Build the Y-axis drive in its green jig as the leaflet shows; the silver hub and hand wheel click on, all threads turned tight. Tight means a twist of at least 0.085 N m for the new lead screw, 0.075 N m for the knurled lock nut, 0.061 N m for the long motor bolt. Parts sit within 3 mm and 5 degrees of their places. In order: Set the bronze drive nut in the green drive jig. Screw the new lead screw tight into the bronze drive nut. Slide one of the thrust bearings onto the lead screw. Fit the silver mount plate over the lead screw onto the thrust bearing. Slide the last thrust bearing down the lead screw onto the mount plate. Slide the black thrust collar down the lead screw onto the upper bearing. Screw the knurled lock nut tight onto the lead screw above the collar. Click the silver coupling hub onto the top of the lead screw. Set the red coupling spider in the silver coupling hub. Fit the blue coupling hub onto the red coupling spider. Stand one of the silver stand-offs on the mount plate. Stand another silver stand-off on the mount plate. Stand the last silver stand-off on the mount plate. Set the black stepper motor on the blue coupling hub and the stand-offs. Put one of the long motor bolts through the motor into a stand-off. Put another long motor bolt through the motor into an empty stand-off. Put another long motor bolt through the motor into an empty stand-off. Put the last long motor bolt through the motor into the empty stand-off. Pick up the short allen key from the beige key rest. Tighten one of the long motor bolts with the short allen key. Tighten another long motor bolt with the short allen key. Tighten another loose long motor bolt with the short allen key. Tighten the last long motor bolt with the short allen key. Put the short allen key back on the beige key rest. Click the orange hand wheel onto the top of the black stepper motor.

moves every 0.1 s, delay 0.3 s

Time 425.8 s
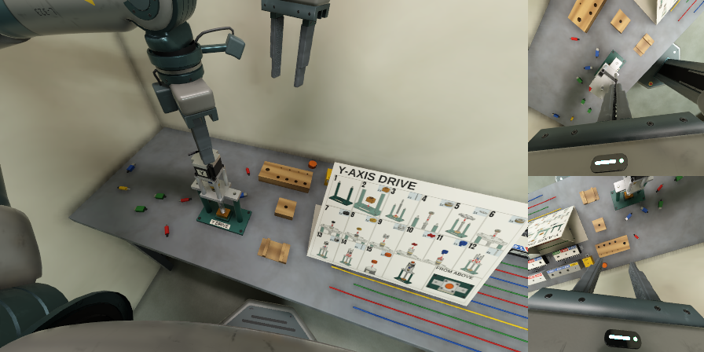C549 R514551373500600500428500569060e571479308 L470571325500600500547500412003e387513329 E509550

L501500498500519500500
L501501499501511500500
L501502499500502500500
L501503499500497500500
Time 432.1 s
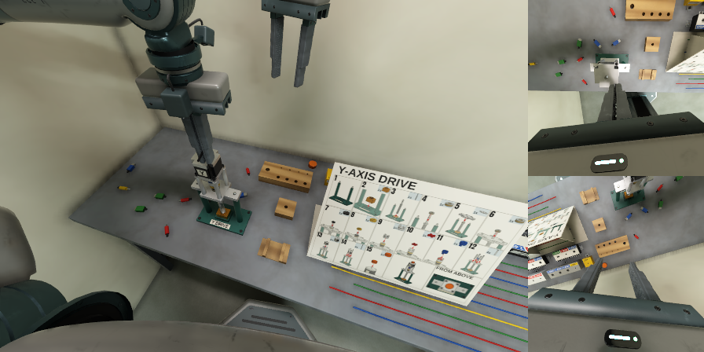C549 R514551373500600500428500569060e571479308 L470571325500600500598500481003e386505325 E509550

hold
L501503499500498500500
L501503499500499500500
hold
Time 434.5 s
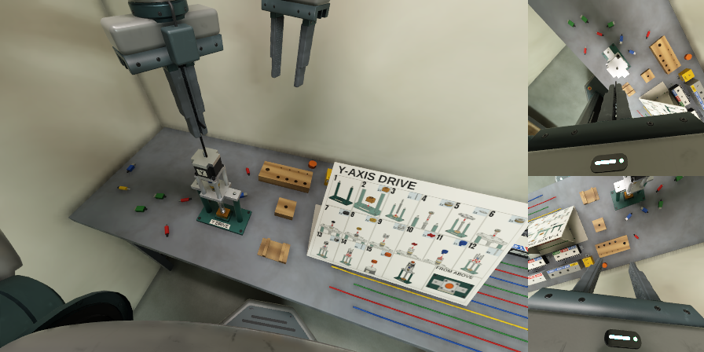C549 R514551373500600500428500569060e571479308 L470555325500600500575500566003e386489315 E509550

L501519498
L501509498
L501503499
hold
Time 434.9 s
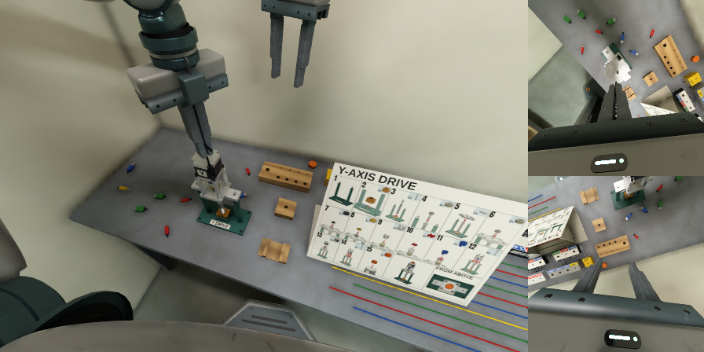C550 R514551373500600499428500569060e571479308 L470568325500600499575500567003e386494318 E509550

hold
hold
L501502499
L501505500
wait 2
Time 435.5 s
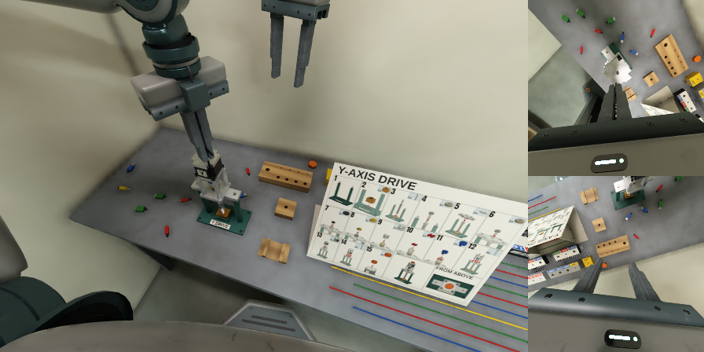C550 R514551373500600500428500569060e571479308 L470570325500600500575500566003e386495319 E509550

L501501499
L500502498
L500503498
L501503499
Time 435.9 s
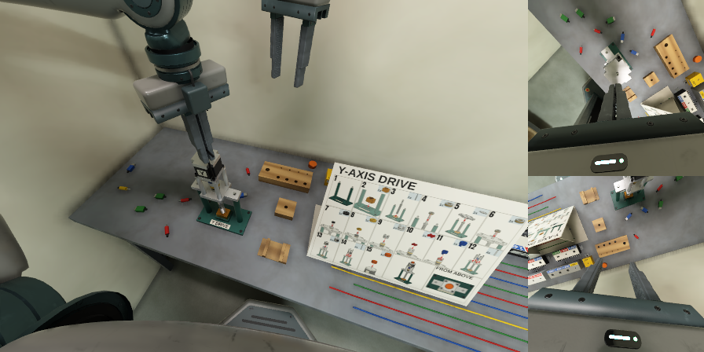C550 R514551373500600500428500569060e571479308 L470571326500600500575500566003e386496320 E509550

L501502499
L501502499500499501500
hold
hold
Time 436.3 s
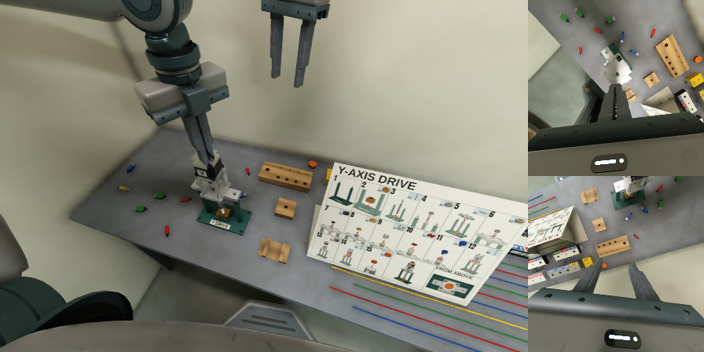C549 R514551373500600500428500569060e571479308 L470572326500600500575500566003e385496320 E509550

hold
L501500499
L501498499
hold
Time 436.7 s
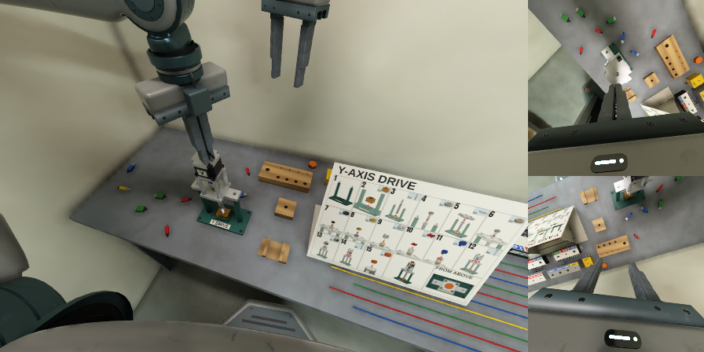C549 R514551373500600500428500569060e571479308 L470572326500600500574500567003e386496320 E509550

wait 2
L500500498
L500501498
L501502499
L501502499
hold
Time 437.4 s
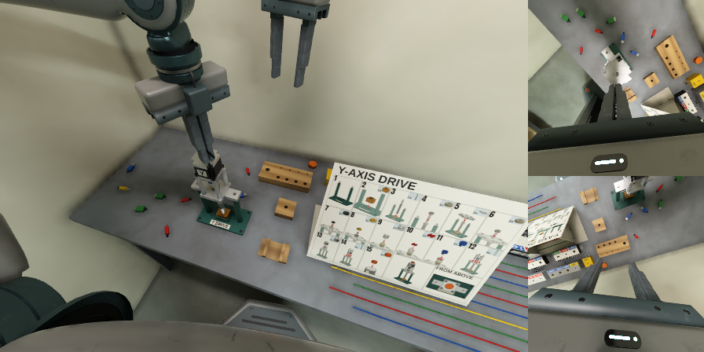C550 R514551373500600500428500569060e571479308 L470572326500600500574500567003e386496320 E509550

hold
L501500499
L500498499
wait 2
L501499499
L501500499
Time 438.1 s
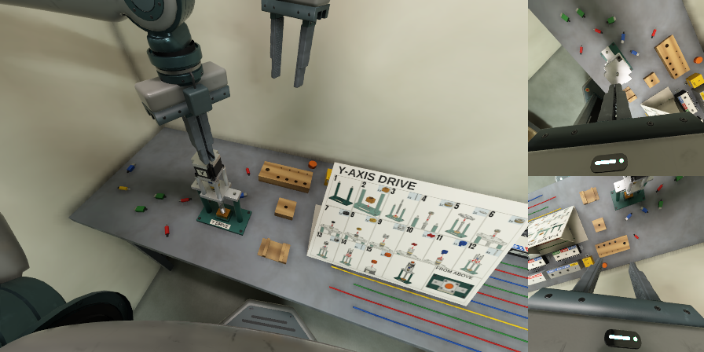C549 R514551373500600500428500569060e571479308 L470572326500600499574501567003e386496320 E509550

L501501499
L501502499
hold
L501503499
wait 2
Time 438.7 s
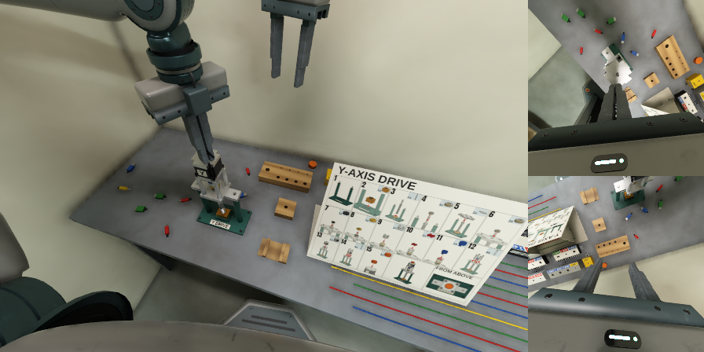C549 R514551373500600500428500569060e571479308 L470572326500600500574501567003e386496320 E509550

L501502499500507500500
L501501499500514500500e500504502
L501500499500519500500
L501500499500520499500
L501500499500520499500
L502500499500521500500
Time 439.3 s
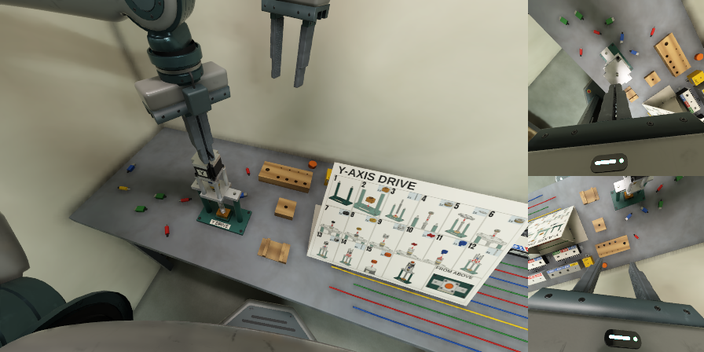C549 R514551373500600500428500569060e571479308 L470572326499600500579501562003e386497321 E509550

L502500499501521500500e502506505
L502500499500521500500
L502500499500520500500
L502500499500520500500
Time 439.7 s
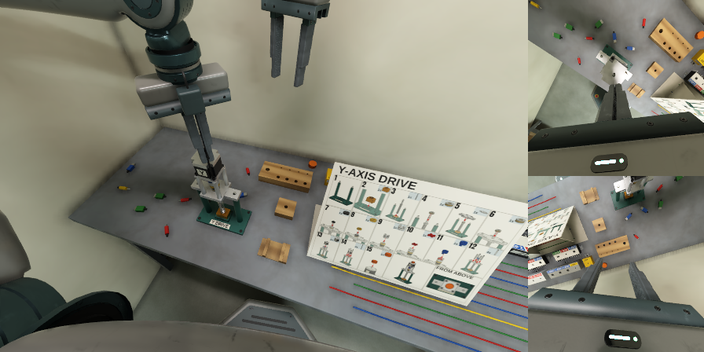C549 R514551373500600500428500569060e571479308 L470571326500600500591500542003e386499322 E509550

L502500499500521499500e500506503
L501500499500521499500
L501500498500521499500
L502500498500520500500
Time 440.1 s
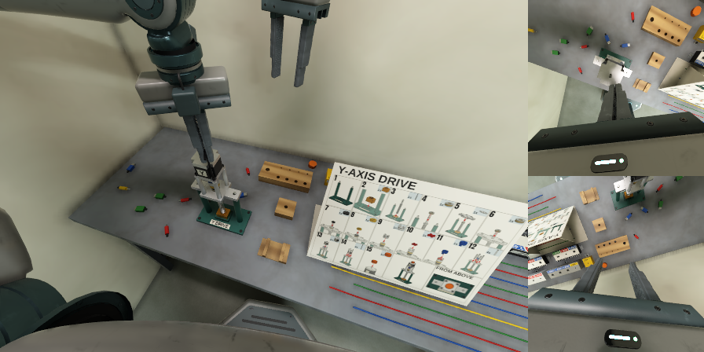C550 R514551373500600500428500569060e571479308 L470571326499600500598501518003e386500323 E509550

L502500498500520500500
L502500499500520500500
L502500499500521500500
L501501499500519500500e500506503
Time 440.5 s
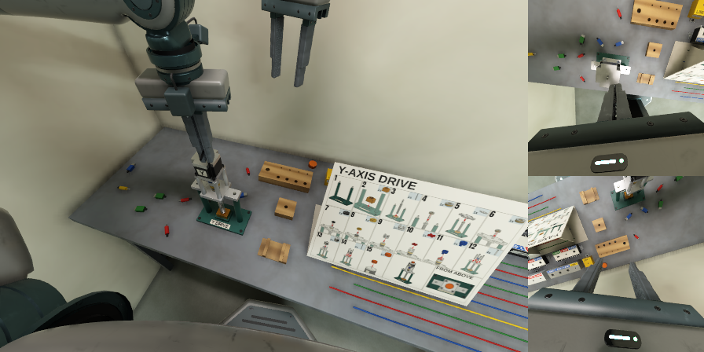C549 R514551373500600500428500569060e571479308 L470571326500600500600500497003e386502324 E509550

L501501499500511500500
L501502499500502500500
L501503499500498500500
hold
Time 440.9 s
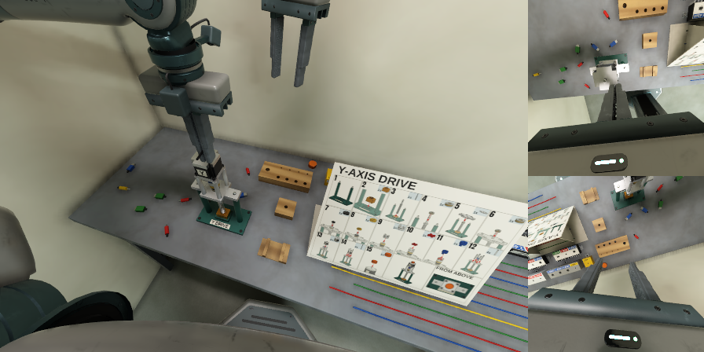C550 R514551373500600500428500569060e571479308 L470571326500600500595500470003e386504325 E509550

hold
hold
L501500499
L501499498
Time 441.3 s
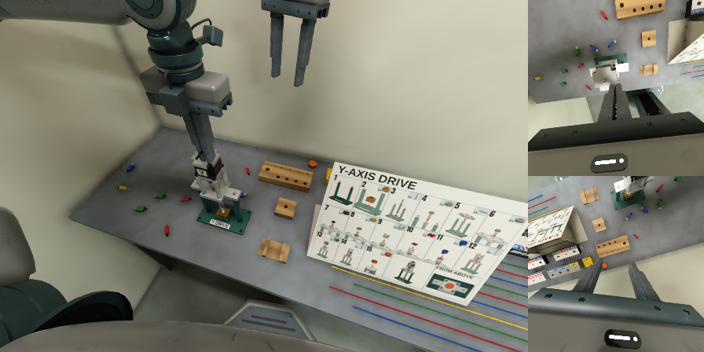C549 R514551373500600500428500569060e571479308 L470571326500600500595500468003e386504325 E509550

L501498498
L501498497
L501499497
L501500497
L501502498
L501503499
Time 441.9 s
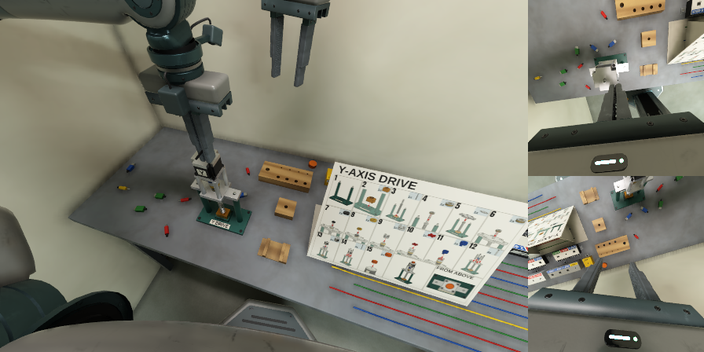C550 R514551373500600499428500569060e571479308 L470571326500600500595500469003e386504325 E509550

hold
hold
L501501499500506500500
L501501499500513500500
L501500499500518500500
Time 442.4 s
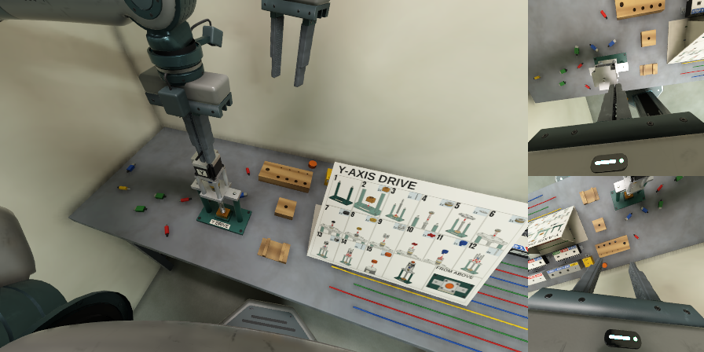C549 R514551373500600500428500569060e571479308 L470571325500600500595500469003e386504325 E509550

L501500499500520500500e500505503
L501500498500521500500
L501500498501521500500
L501500498501521500500
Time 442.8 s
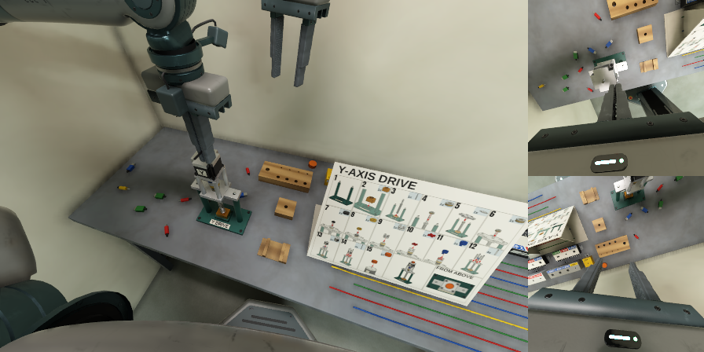C550 R514551373500600500428500569060e571479308 L470571325500600499589500455003e386505326 E509550

L501500499500520500500
L501500498500520500500
L501500498500520500500e501507504
L501500498500520500500
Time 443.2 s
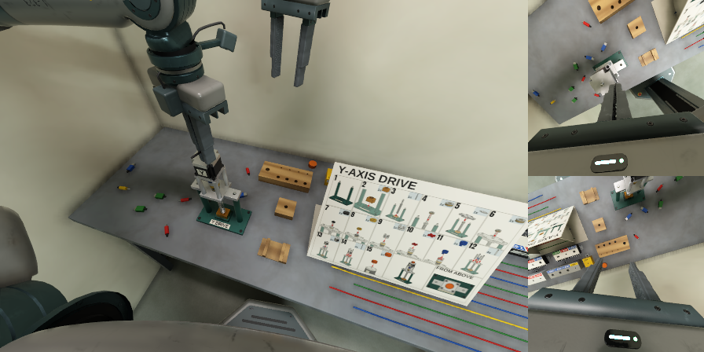C550 R514551373500600500428500569060e571479308 L470571325500600500577500437003e386507326 E509550

L501500498500520500500
L501500498500520500500e501505503
L501500498500521500500
L501499498499521500500
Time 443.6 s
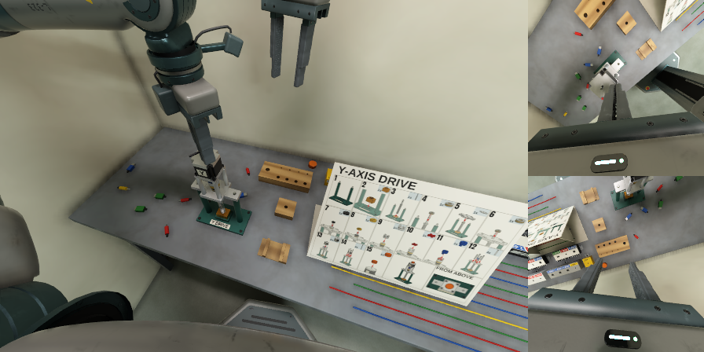C550 R514551373500600500428500569060e571479308 L470572325500600500558500418003e386509328 E509550

L501499498500520500500
L501499498500520500500
L501499498500518500500
L501500498
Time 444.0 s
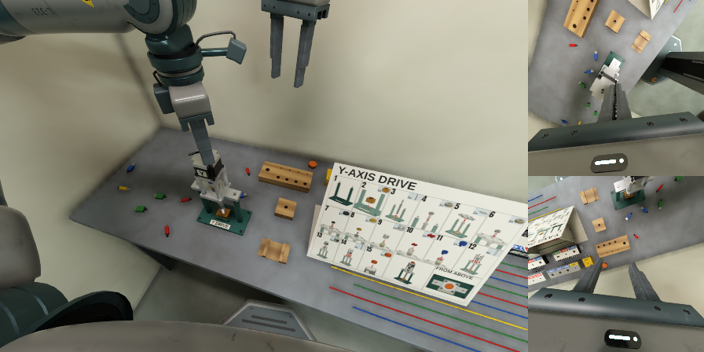C550 R514551373500600500428500569060e571479308 L470572325500600500536500407003e386511328 E509550

L501501499500502501500
L501501499500497501500
Le501499500
hold
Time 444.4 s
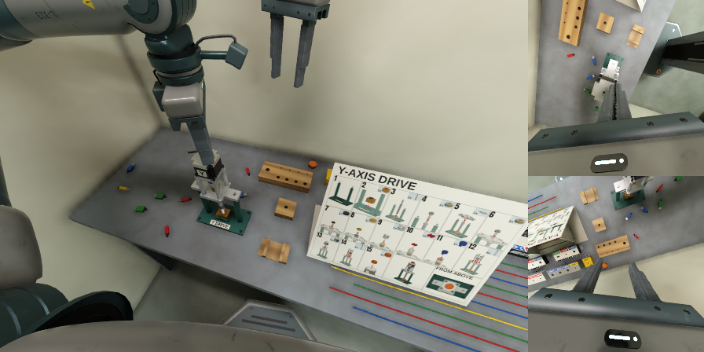C550 R514551373500600500428500569060e571479308 L470572325500600500518500402003e387513329 E509550

hold
L501500498500500500500
hold
L501500498500504500500
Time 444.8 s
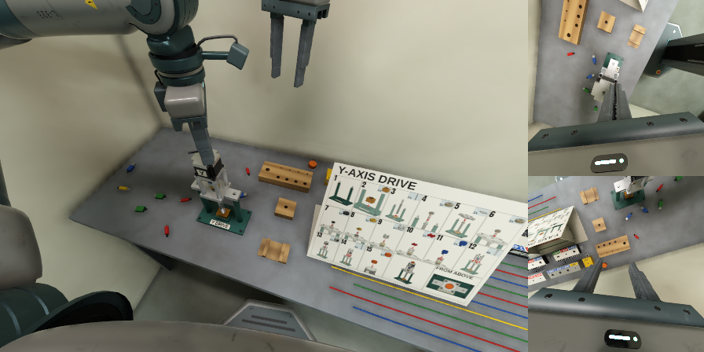C550 R514551373500600500428500569060e571479308 L471572325500600500521500402003e387512329 E509550

L501500499500512500500
L501499499500514500500
L501499499500510500500
L501497498
L501493498500502500500
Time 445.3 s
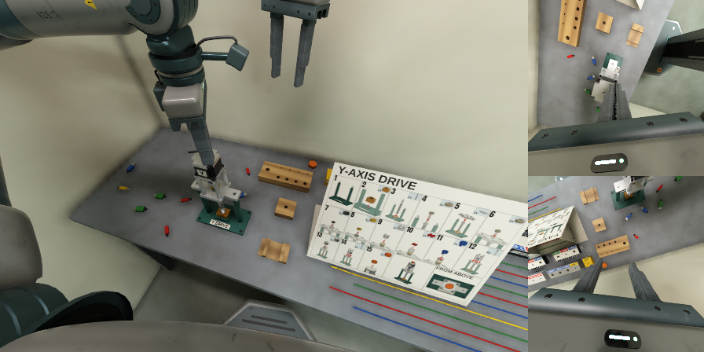C550 R514551373500600500428500569060e571479308 L471572325500600500513500401003e387513330 E509550

L501492499500488500500e500492497
L501493499500465500500e499487494
L501497499500444500500e498483491
L500498499500433500500
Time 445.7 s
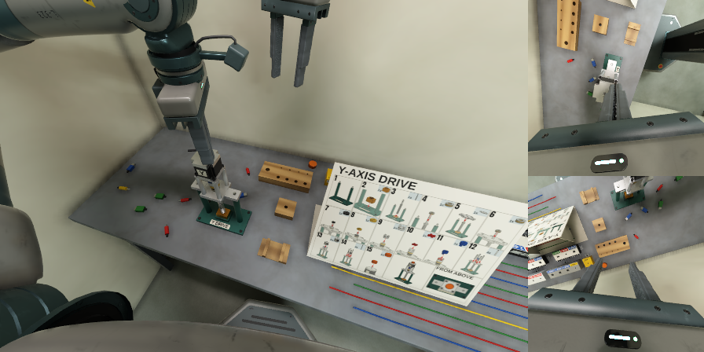C550 R514551373500600499428500569060e571479308 L471571325500600500508500400003e387514330 E509550

L500499500500429500500e498482490
L500499500500428500500
L500499500500428500500e498481489
L500499499501429500500
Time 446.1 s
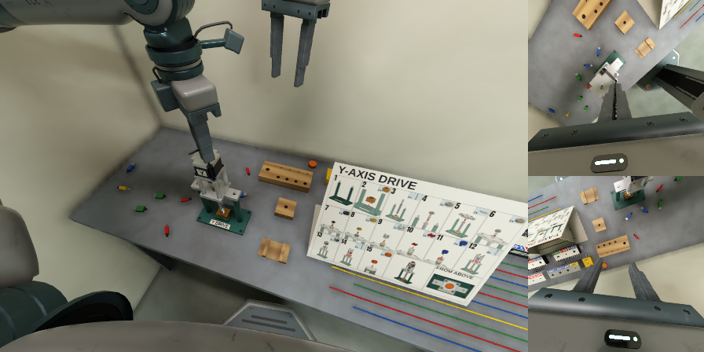C550 R514551373500600500428500569060e571479308 L470570325500600500566500425003e386508327 E509550

L500498499501429500500e500480488
L501499498500429500500
L500499498500428500500e502480488
L500499498500428500500
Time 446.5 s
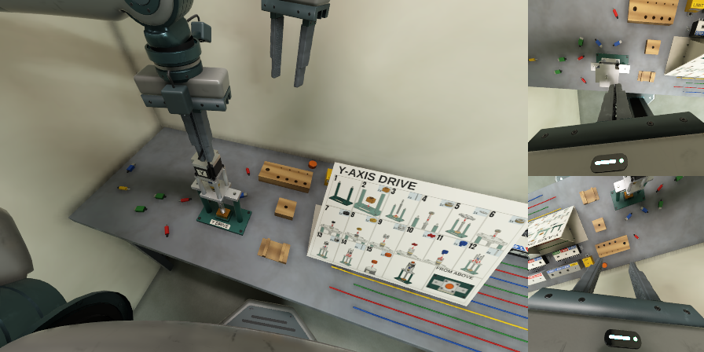C550 R514551373500600499428500569060e571479308 L470570325500600500600500500003e386501323 E509550

L500498498501428500500e503478487
L500499497500428500500
L500499497500428500500e505477486
L501499498500429500500
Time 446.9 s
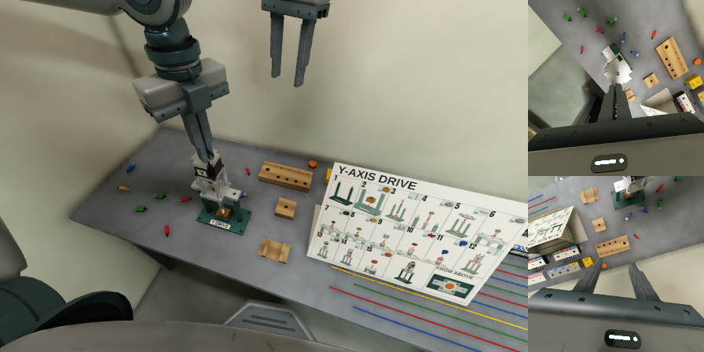C550 R514551373500600499428500569060e571479308 L470570325500600500565500576003e386494319 E509550

L501499498501429500500e509475484
L502499498501429501500
L501499498500428501500e512474483
L502498498500428500500
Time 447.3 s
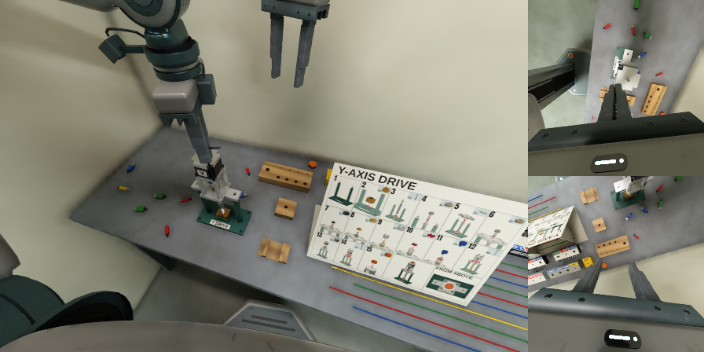C550 R514551373500600499428500569060e571479308 L470571325500600500496500600003e387487314 E509550

L502498498501428500500e514472480
L502498498501429500500
L501499498500429501500e521470479
L502499498500429501500
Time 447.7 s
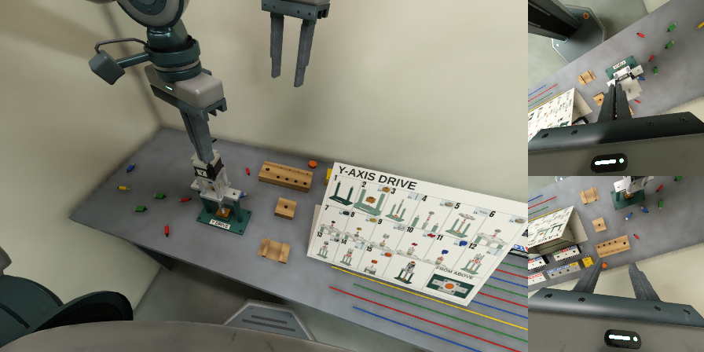C550 R514551373500600499428500569060e571479308 L470570325500600499415500553003e391477308 E509550

L502500499500437501500
L502501500501452500500e512488493
L501502500501470500500e502501503
L500502499e496508509
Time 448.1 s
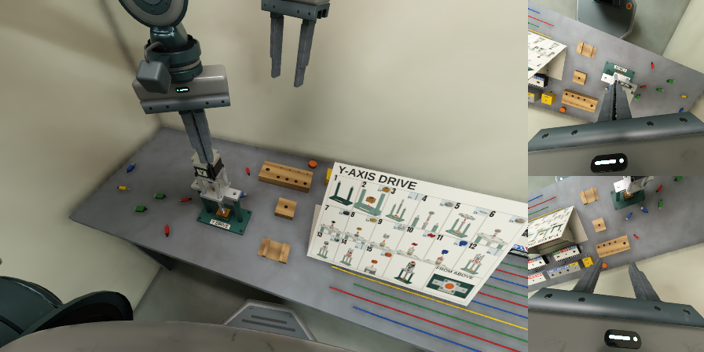C549 R514551373500600499428500569060e571479308 L470570324500600499404500472003e397467300 E509550

L500502499500495500500e495510511
L500503498e495511512
L501503498e496510510
hold
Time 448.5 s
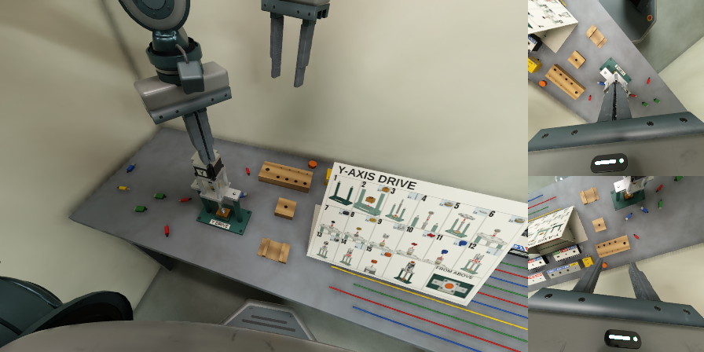C549 R514551373500600500428500569060e571479308 L470571325500600500420500440003e399465299 E509550

hold
hold
L501500498500524500500e486524520
L501500498499548500500
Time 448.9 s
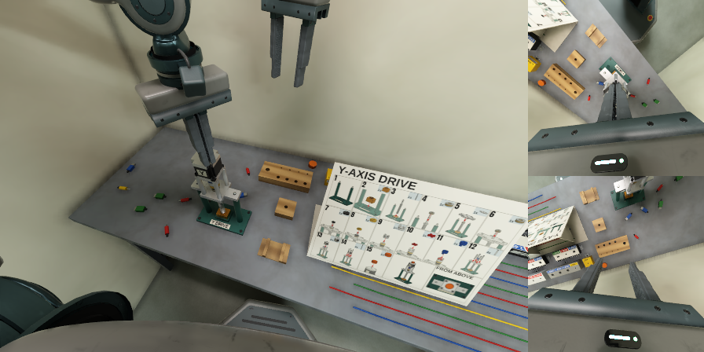C550 R514551373500600500428500569060e571479308 L470572325500600500420500440003e398467301 E509550

L500500499499566499500
L500500499498571499500e481535524
L500500499499572499500
L500500499500572499500e488529518
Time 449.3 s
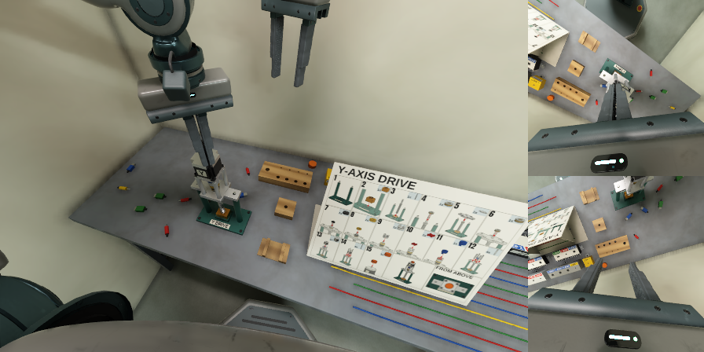C549 R514551373499600500428500569060e571479308 L470572325499600501405499470003e395472305 E509550

L500500499500573499500
L500500499499573500500e491528518
L500500500499573500500
L501500500499572500500e495525515
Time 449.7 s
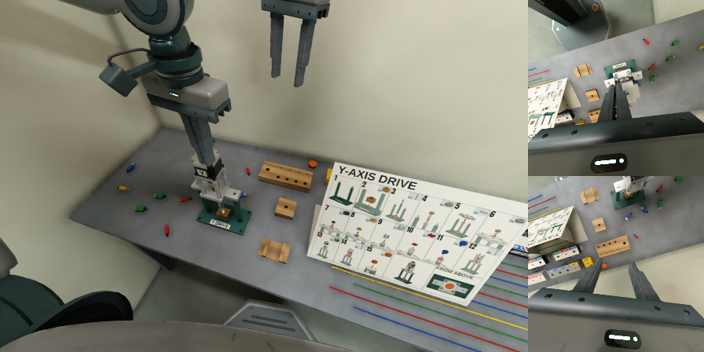C550 R514551373500600500428500569060e571479308 L470572325499600500409499542003e389483312 E509550

L501500500499572500500
L501500499500572500500e497522513
L501500499500573499500
L501500499499573499500e498523513
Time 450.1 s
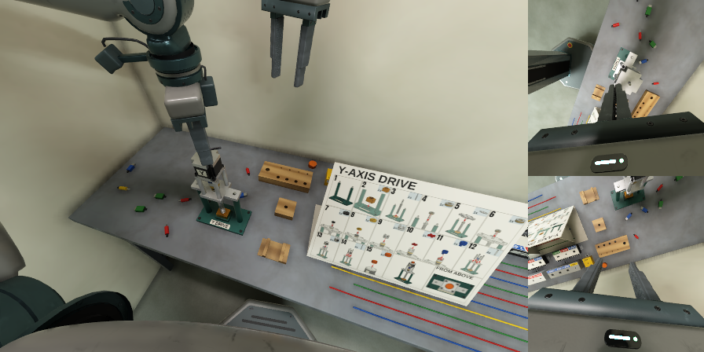C550 R514551373500600500428500569060e571479308 L470572325499600500485500599003e387492318 E509550

L502500499499572500500
L502500499499572500500e501522513
L502500499500572500500
L502500498499572500500e502520511
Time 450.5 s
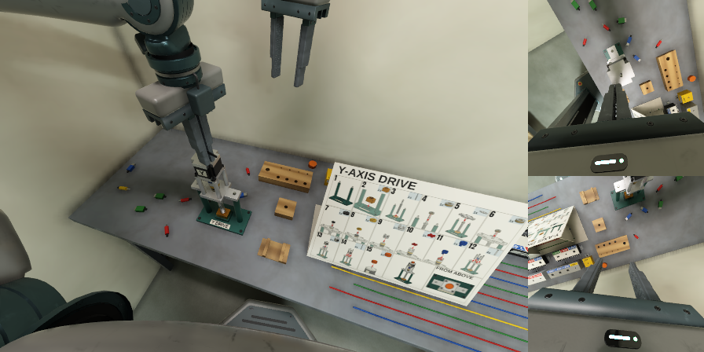C550 R514551373500600500428500569060e571479308 L470572325500600501557500582003e385499322 E509550

L502500498500572500500
L502500498500573500500e502519510
L502500498500573500500
L502500498499570500500
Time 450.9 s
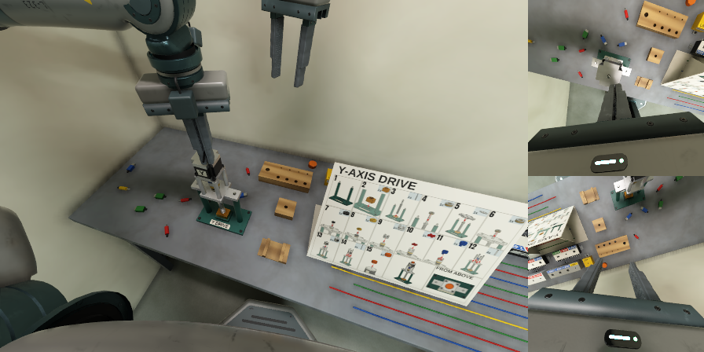C550 R514551373500600500428500569060e571479308 L470572325500600500600500500003e386506326 E509550

L502500498500557501500e504515509
L501500498500541500500
L501499498500523500500
L501498498
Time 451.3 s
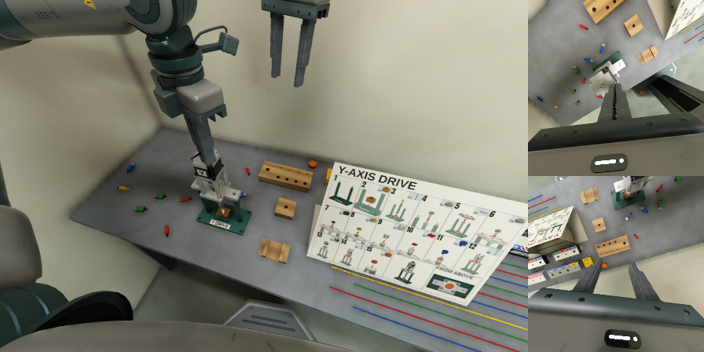C550 R514551373500600500428500569060e571479308 L470572325500600500566500425003e386513329 E509550

L501495498
L501492498500497500500
L501492499500476500500
L501495499500453501500e499485494
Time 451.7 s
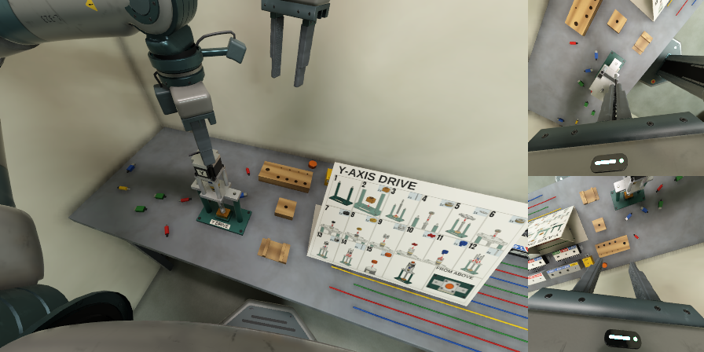C550 R514551373500600500428500569060e571479308 L471572325500600500542500409003e387515330 E509550

L500498499500437501500e498483492
L500499499500431500500
L500499499501429500500e497483490
L500499499501428500500
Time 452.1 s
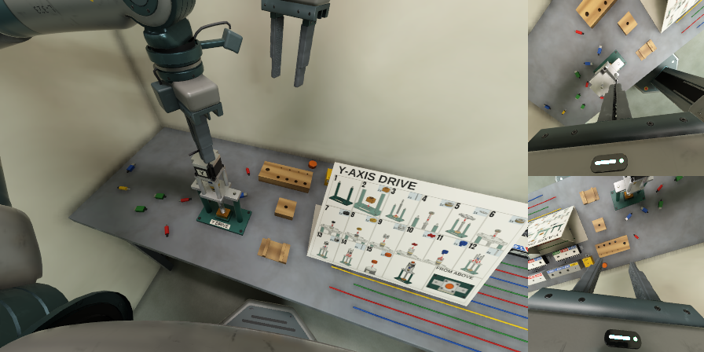C550 R514551373500600500428500569060e571479308 L470570325500600500570500429003e387513329 E509550

L500498499500428500500e498480489
L500499499500429500500
L500499499500429500500e499481489
L500499498501428500500
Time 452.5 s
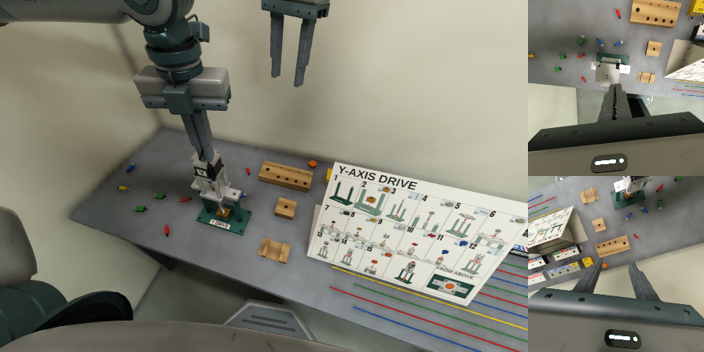C550 R514551373500600499428500569060e571479308 L470570325500600500600500494003e386506326 E509550

L501499498501428500500e501479488
L501499497501428500500
L500499498500429500500e503479487
L500499498500429500500
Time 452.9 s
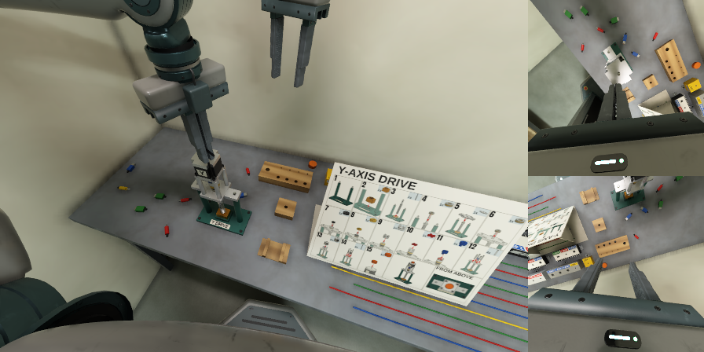C550 R514551373500600499428500569060e571479308 L470571325500600500561500579003e386499322 E509550

L501498498500428500500e504478486
L501498497501428500500
L502498498501428501500e508476486
L502499498500429501500
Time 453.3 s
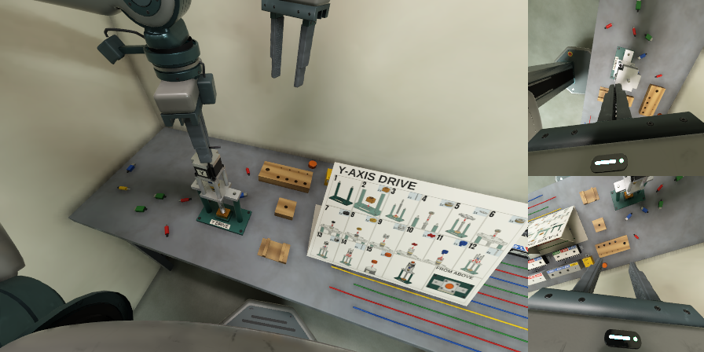C550 R514551373500600500428500569060e571479308 L470571325500600500492500600003e386492317 E509550

L502499498500429500500e511474484
L502499498501428500500
L502499498501428500500
L502499498501428500500e516472481
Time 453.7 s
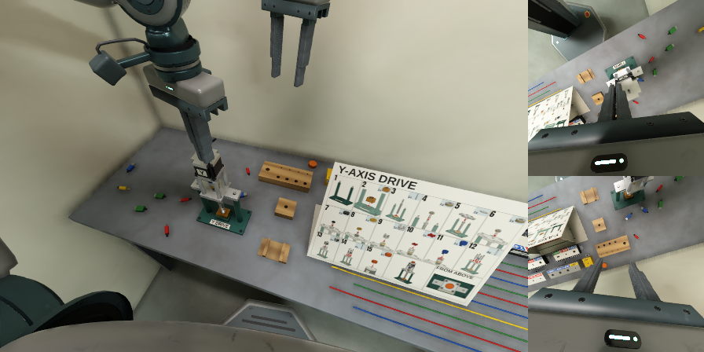C549 R514551373500600500428500569060e571479308 L470570325500600499413500550003e389483312 E509550

L502499499500429500500
L502499499500431500500
L501500500500445501500e515483489
L501501500500461501500e508494498
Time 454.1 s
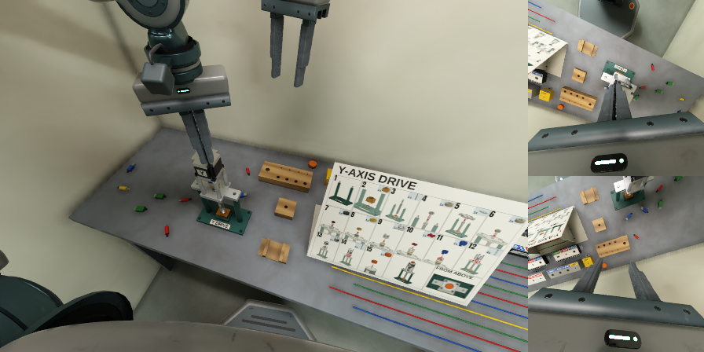C549 R514551373500600499428500569060e571479308 L470571324500600500406500466003e393474306 E509550

L501502499500479500500e500504506
L501502499e496509510
L501503499500497500500e495511511
L501503499e496511511
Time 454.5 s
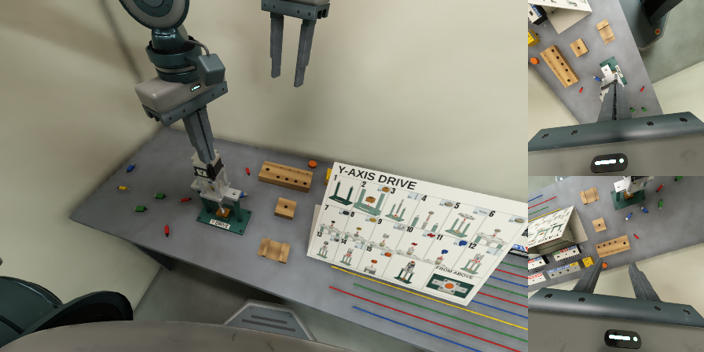C549 R514551373499600500428500569060e570479308 L470571325500600500443500418003e397467301 E509550

L501503498e497509509
L501502498
hold
hold
